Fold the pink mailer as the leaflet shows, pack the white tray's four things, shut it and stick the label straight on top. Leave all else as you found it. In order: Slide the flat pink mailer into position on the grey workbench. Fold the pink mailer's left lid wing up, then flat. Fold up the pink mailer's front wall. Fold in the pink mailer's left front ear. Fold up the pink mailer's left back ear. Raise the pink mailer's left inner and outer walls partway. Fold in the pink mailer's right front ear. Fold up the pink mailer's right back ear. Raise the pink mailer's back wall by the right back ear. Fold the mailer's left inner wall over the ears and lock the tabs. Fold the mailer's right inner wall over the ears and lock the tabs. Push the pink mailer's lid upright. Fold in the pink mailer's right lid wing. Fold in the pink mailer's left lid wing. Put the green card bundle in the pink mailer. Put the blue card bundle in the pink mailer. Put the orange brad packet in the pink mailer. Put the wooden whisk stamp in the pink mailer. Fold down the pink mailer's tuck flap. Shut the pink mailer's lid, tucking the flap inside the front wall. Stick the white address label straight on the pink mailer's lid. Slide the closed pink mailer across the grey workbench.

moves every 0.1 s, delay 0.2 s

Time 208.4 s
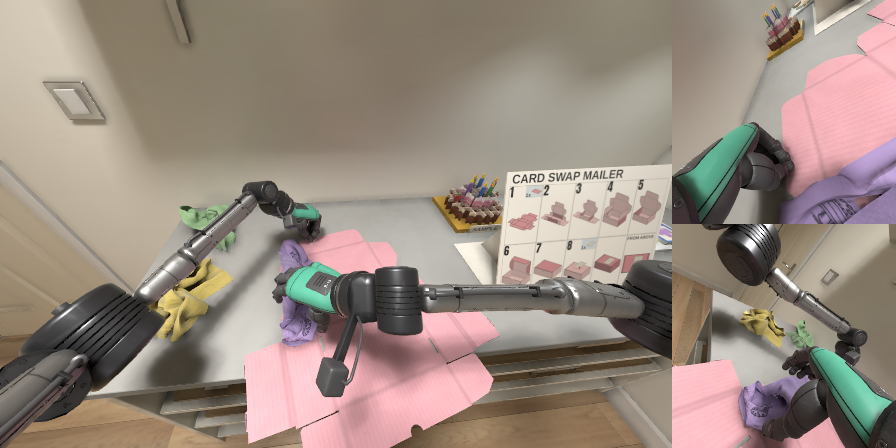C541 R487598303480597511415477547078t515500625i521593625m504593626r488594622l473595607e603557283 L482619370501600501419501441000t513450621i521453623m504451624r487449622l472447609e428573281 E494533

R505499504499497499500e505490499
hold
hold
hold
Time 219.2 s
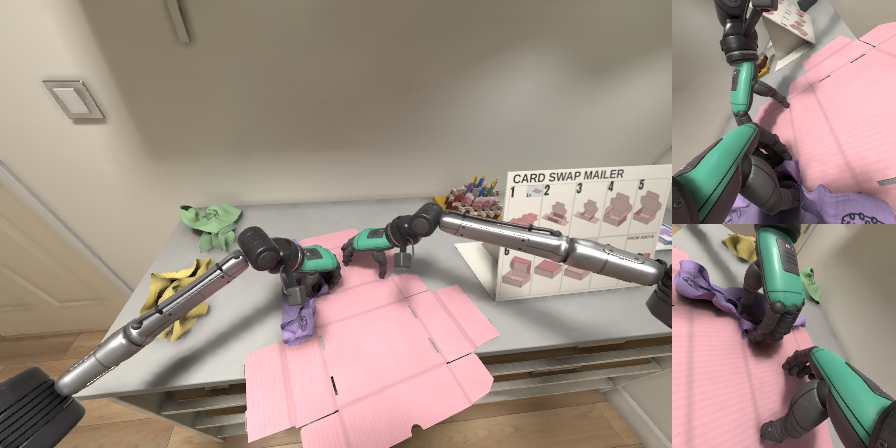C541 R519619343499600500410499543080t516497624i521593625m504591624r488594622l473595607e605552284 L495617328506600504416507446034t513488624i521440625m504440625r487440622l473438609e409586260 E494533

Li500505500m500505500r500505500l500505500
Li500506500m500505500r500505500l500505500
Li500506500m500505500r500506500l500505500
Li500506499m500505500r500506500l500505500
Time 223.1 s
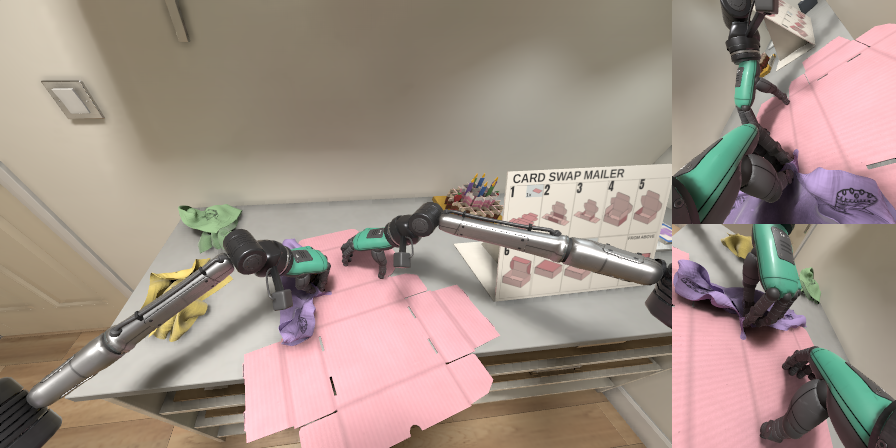C541 R518619343499600500409499543080t517498624i521594625m505591624r488594622l473595607e605552283 L490616326507600505416508446000t514464622i522449626m503452626r487452622l472451609e405585257 E494533

L492502499
L492502499
hold
hold
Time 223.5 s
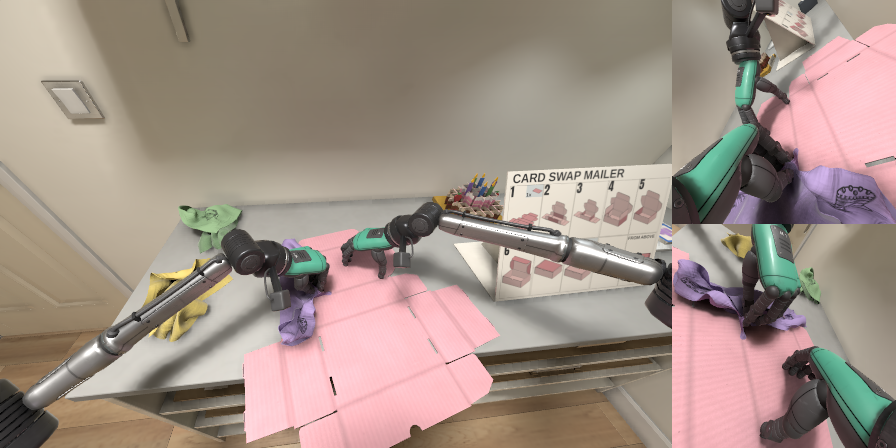C541 R518619343499600500409499543080t517498624i521594625m505591624r488594622l473595607e605552283 L490616325507600505416508446000t515462622i522447626m503452626r487452622l472451609e404585256 E494533

Ri500499500
hold
hold
R504516501
R504517501
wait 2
L494503500
L493503499
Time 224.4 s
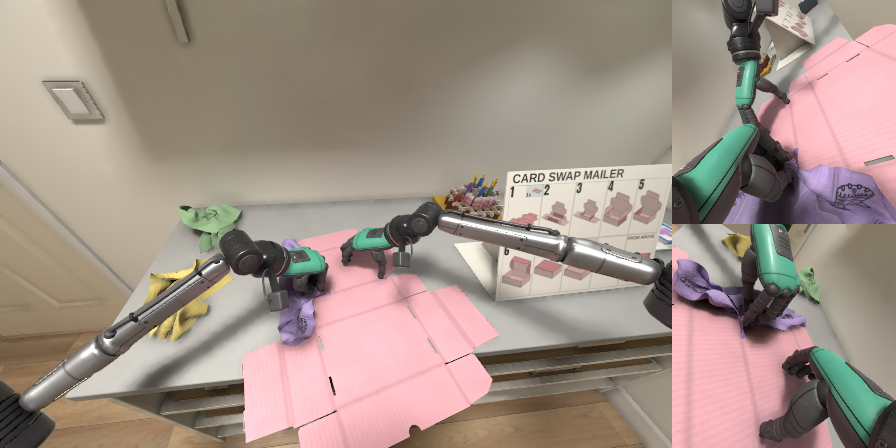C541 R518619343500600500410500543080t518498624i522594625m505592624r488594622l473595607e604552284 L489616325507600505416508446000t515462622i522447627m503452626r487452622l472451609e404585256 E494533

L492503499
L492504499
hold
hold
hold
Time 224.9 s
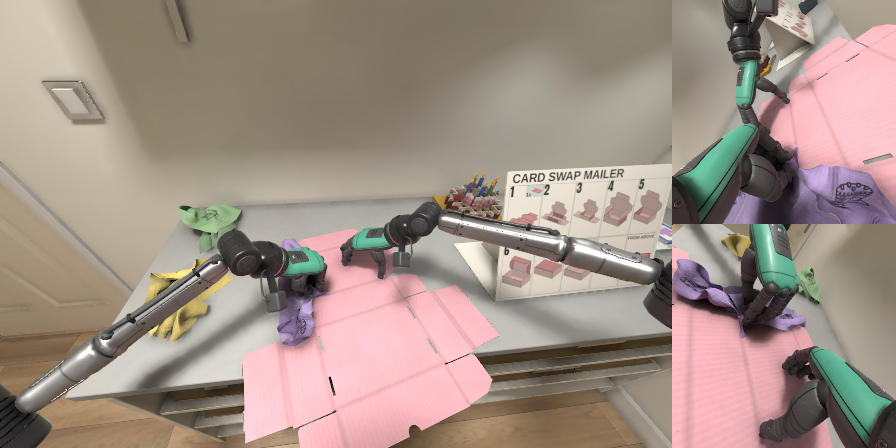C541 R518619343500600500410500543080t518498624i522594625m505592624r488594622l473595607e604552284 L489616325507600505416509446000t515462622i522446627m503452626r487452622l472451609e403584255 E494533

L493504499
L492504499
L492504498
L492505498
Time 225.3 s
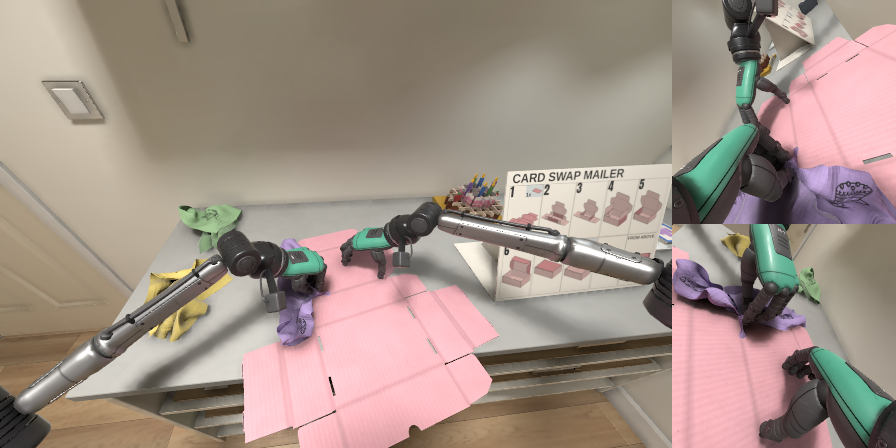C541 R518619343500600500409500543080t518498624i522594625m505592624r488594622l473595607e604552284 L488616325507600505416509446000t515461622i522445627m503451626r487451623l472451609e403584255 E494533

hold
hold
Lt505469483
hold
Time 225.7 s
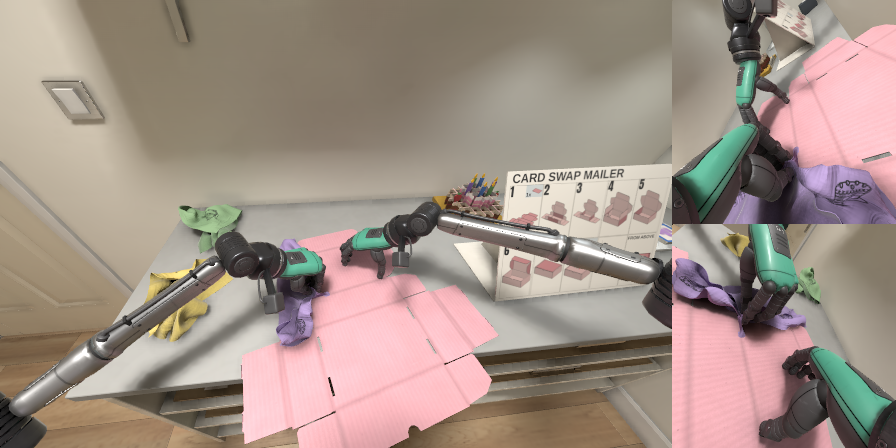C541 R518619343500600500409500543080t519498624i521594625m505592624r488594622l473595607e604552284 L488616325507600505416509446000t516461622i522445627m503451626r487451623l472451609e402584255 E494533

hold
L492505499
L491505498
L491505498
L491505498
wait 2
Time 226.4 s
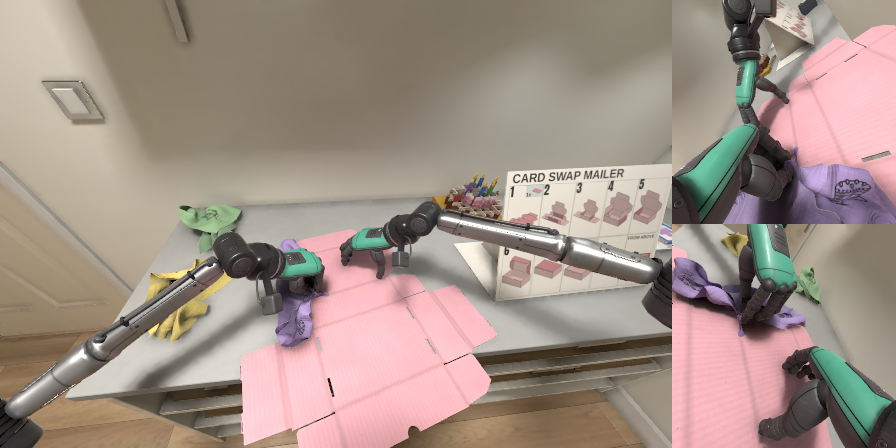C541 R518619343500600500410500543079t520500625i521594625m505593624r488594622l473595607e604552284 L487616324507600505416509446000t516461622i522444627m503451626r487451623l472451609e402584254 E494533

hold
L492506499
L491506499
L490506498
L490506498498500502500
hold
